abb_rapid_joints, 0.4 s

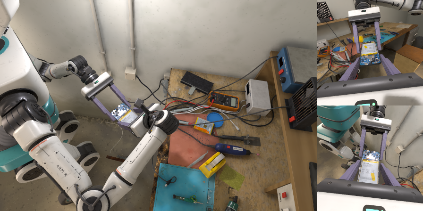R joints 20 74 -9 103 -59 98 -78, 348 -306 892, -14 67 -73, 98 22 0, 76. L joints 20 -8 -52 112 -148 65 -14, 337 -258 877, 19 -90 -40, -98 -21 1, 76. Torso joints 262. Camera 154 -689 1677, 35 39 -85, 80 -60 6
T_ROB_R: MoveAbsJ [20.3,74.2,-9.5,103.2,-58.7,98.0,-78.0], vmax, fine, tool0;
T_ROB_R: g_MoveTo 75.8;
T_ROB_L: MoveAbsJ [20.4,-7.8,-52.2,112.0,-148.2,65.5,-13.6], vmax, fine, tool0;
T_ROB_L: g_MoveTo 76.3;
Set_torso [261.8];

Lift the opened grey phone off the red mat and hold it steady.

T_ROB_R: MoveAbsJ [20.0,74.4,-9.3,103.2,-58.6,97.9,-78.2], vmax, fine, tool0;
T_ROB_R: g_MoveTo 91.8;
T_ROB_L: MoveAbsJ [20.5,-7.8,-52.1,112.1,-148.2,65.6,-13.5], vmax, fine, tool0;
T_ROB_L: g_MoveTo 66.3;
